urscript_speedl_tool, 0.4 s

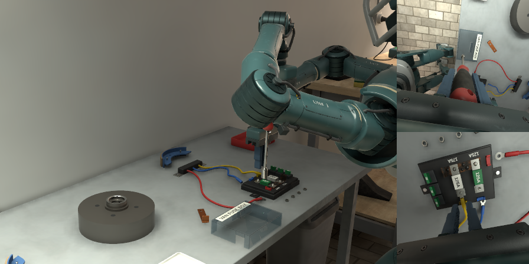R 204 587 1486, 0 100 1, -63 0 -78, 16. L 175 341 1186, 0 100 0, -72 0 70, 34. Base. Camera 652, 1 31 95, 100 -2 0

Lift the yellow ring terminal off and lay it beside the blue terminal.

speedl(in_tool([0.002, -0.001, 0.007, 0.00, 0.00, 0.00]), a=5) # right
rq_move(217) # right
speedl(in_tool([0.000, 0.000, 0.000, 0.00, 0.00, 0.00]), a=5) # left
rq_move(255) # left
set_base([0.000, 0.000, 0.000])
